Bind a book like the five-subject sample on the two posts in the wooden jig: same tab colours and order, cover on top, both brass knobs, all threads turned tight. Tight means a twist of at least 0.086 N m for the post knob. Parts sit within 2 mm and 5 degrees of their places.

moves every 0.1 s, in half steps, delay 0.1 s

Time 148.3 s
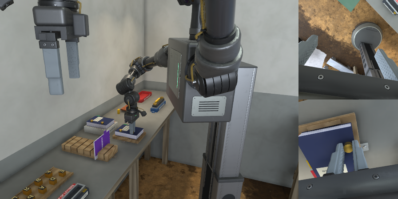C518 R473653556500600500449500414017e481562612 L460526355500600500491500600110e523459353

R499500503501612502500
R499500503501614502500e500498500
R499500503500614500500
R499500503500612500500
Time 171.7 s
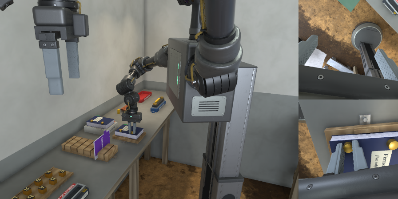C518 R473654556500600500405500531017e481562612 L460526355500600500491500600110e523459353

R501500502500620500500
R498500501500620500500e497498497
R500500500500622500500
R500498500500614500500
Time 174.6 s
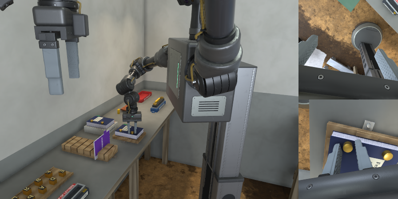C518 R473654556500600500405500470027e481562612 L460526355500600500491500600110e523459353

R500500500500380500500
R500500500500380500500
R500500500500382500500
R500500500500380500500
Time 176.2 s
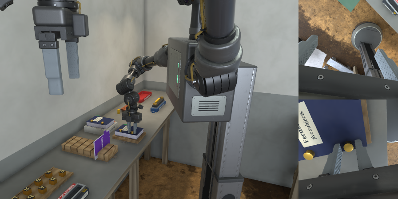C518 R473653556500600500593500462025e480561612 L460526355500600500491500600110e523459353

hold
hold
R500500500500522500500
R500500500500562500500
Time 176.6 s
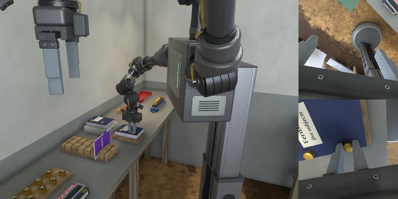C518 R473653556500600500591500458017e480561612 L460526355500600500491500600110e523459353

R500500500500596500500
R500500500500608500500
R500500500500610500500e498498501
R500500500500612500500
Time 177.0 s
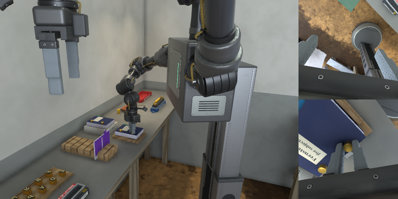C518 R473653556500600500553500415017e480561612 L460526355500600500491500600110e523459353

R500500500500612500500
R500500500501612502500
R500500500501610502500
R500500500500612500500
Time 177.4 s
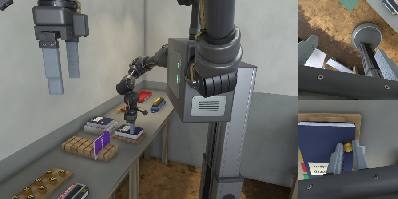C518 R473653556500600500472500404017e481562612 L460526355500600500491500600110e523459353

R500500500500612500500e498498501
R500500500500610500500
R500500500500610500500
R500500500500614500500
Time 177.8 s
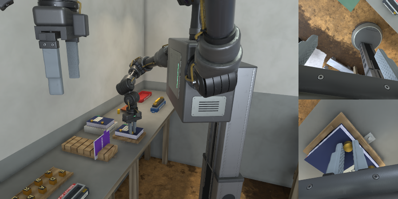C518 R473653556500600500414500449017e481562612 L460526355500600500491500600110e523459353

R500500500500608500500
R500500500500598500500
R500500500500592500500e498496501
R500500500500590500500
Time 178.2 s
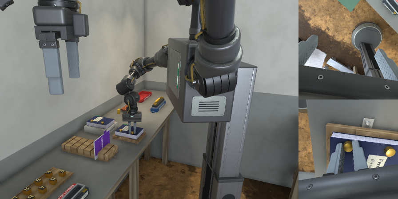C518 R473654556500600500401500515017e481562612 L460526355500600500491500600110e523459353

R500500500500590500500
R500500500500590500500
R500500500500572500500
R500500500500538500500
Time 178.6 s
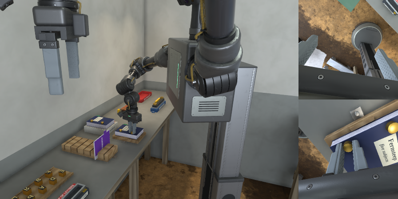C518 R473654556500600500425500566017e481562612 L460526355500600500491500600110e523459353

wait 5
R498502501
hold
hold
hold
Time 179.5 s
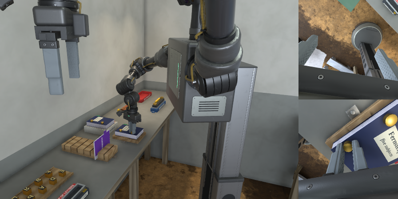C518 R473654556500600500428500570016e481563612 L460526355500600500491500600110e523459353

hold
R498502501500524500500
R498502501500546500500
R498502501500558500500
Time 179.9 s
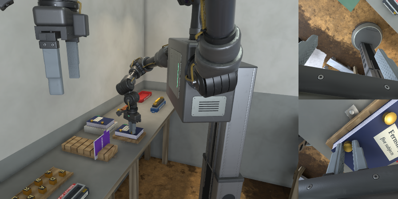C518 R473654556500600500438500579017e481563612 L460526355500600500491500600110e523459353

R498502501500556500500
R500502500500540500500
hold
hold
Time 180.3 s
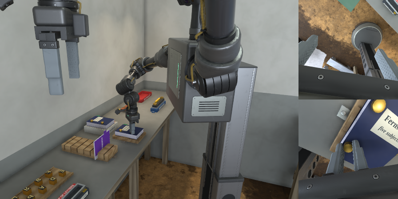C518 R473654556500600500461500592017e482563612 L460526355500600500491500600110e523459353

hold
R501502502500500500513
hold
hold
R500500500
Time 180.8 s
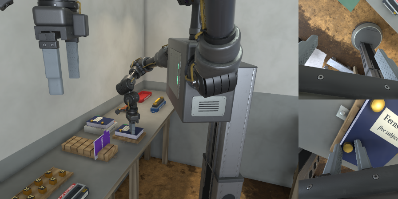C518 R473654556500600500462500592030e482563613 L460526355500600500491500600110e523459353

R500496500500498500500
R500490500500492500500
R500482500500486500500
R499478498500480500500e489480501
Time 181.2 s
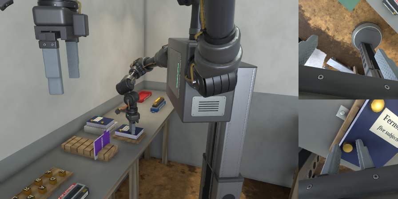C518 R473653556500600500459500591030e482562613 L460526355500600500491500600110e523459353

R497474499500474500500e484472499
R495476503500472500500e487472500
R487482506500468500500e492478502
R476492511500464500500
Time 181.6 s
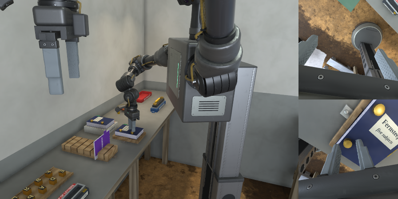C518 R472648556500600500444500583030e479557613 L460526355500600500491500600110e523459353

R466498513500460500500
R463500515500460500500
R461500516500460500500
R461500516500460500500
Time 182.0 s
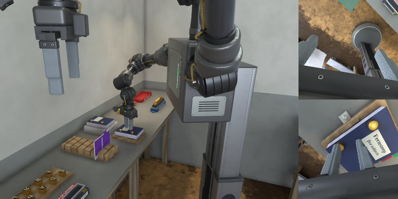C518 R466648559500600500424500565030e479556613 L460526355500600500491500600110e523459353

R461500516501458502500
R463500515501460502500
R465500514500460500500
R468502512500462500500
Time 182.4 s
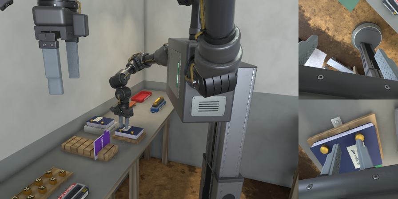C518 R459648562500600500409500542030e479554613 L460526355500600500491500600110e523459353

R476508509500466500500
R489514505500474500500
R496520502500478500500
R500522500500480500500
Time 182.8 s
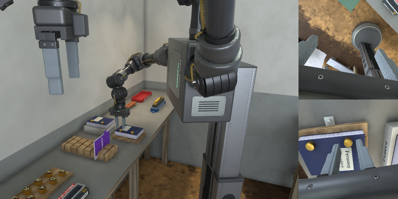C518 R455649563500600500402500521030e478555613 L460526355500600500491500600110e523459353

R502520499500482500500
R502518499500484500500
R500512500501488502500
hold
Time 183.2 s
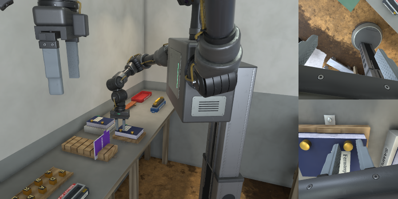C518 R455653563500600500400500509030e478557612 L460526355500600500491500600110e523459353

hold
hold
R500500500500500500478
hold
hold
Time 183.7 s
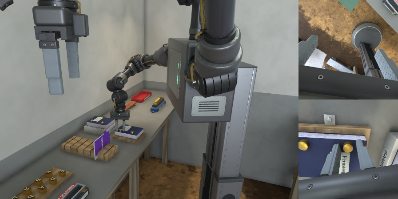C518 R454654563500600500400500508029e478557612 L460526355500600500491500600110e523459353

hold
hold
hold
R498500501500518500500e498494501
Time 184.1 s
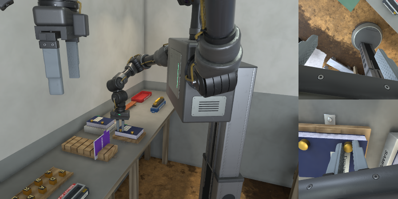C518 R455654563500600500400500508017e478557612 L460526355500600500491500600110e523459353

R498500501500550500500
R500500500500578500500
R499500498500588500500
R500500500500572500500
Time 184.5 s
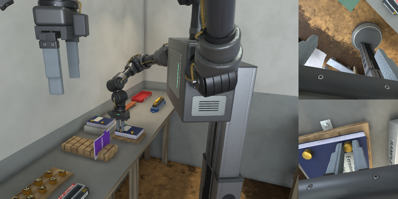C518 R455654563500600500409500542017e478557612 L460526355500600500491500600110e523459353

R500500500500540500500
hold
hold
hold
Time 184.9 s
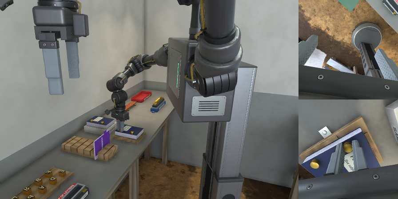C518 R455654563500600500422500563017e478558612 L460526355500600500491500600110e523459353

R500500500500522500500
R500500500500544500500
R500500500500560500500
R500500500500558500500e501500502
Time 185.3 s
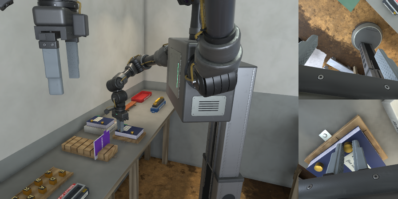C518 R455654563500600500439500579017e479558612 L460526355500600500491500600110e523459353

R500500500500538500500
hold
hold
hold
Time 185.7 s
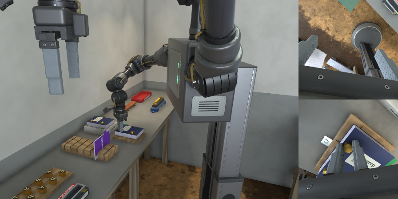C518 R455654563500600500453500588017e479558612 L460526355500600500491500600110e523459353

R500500500500500500510
R500500500500500500509
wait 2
R500492500
R500478500
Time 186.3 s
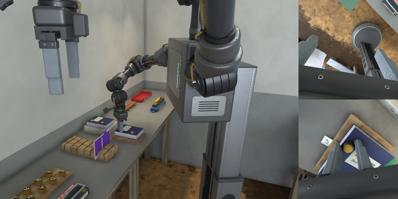C518 R454654563500600500453500588026e479558612 L460526355500600500491500600110e523459353

R508464514500500500503
R523456536
R541456560500500500508
R551460578
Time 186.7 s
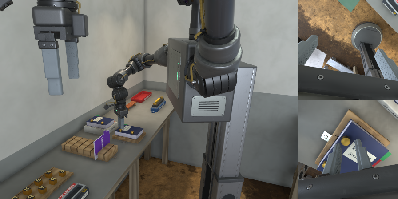C518 R457647567500600500453500588032e485553618 L459527355500600500491500600110e523459353

R558464588500500500505
R560466592
R559468590500500500505
R559466590
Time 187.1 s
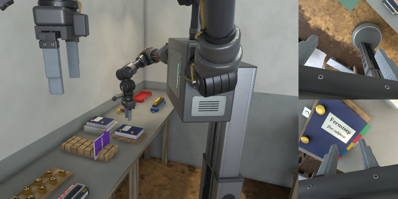C518 R468640585500600500453500588044e504543628 L460526355500600500491500600110e523459353

R557468586500500500504
R555468582
R545476570
R533482553
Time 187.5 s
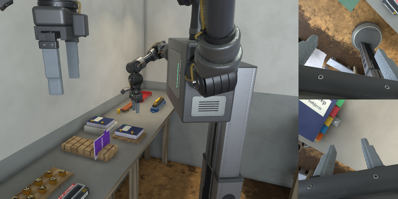C518 R479634601500600500453500588048e523533633 L460526355500600500491500600110e523459353

R519490531
R508494512
R501498502500500500503
R500500500
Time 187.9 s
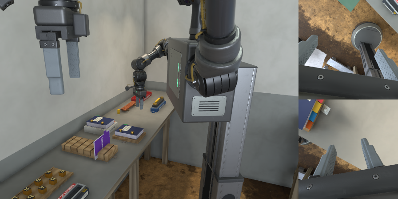C518 R482632607500600500453500588048e527531633 L460526355500600500491500600110e523459353

hold
hold
hold
hold
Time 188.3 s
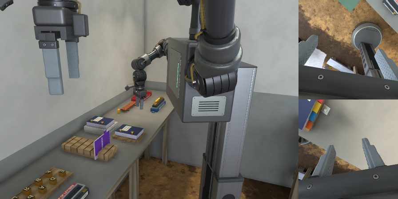C518 R482632607500600500453500588051e527531633 L460526355500600500491500600110e523459353

hold
hold
hold
hold
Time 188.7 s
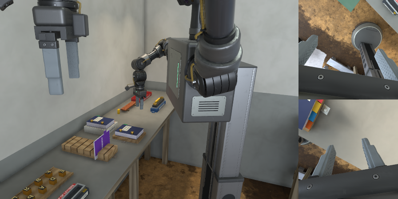C518 R482632607500600500453500588051e527531633 L460526355500600500491500600110e523459353

hold
hold
hold
hold
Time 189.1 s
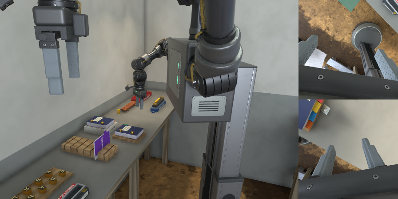C518 R482632607500600500453500588051e527531633 L460526355500600500491500600110e523459353

done
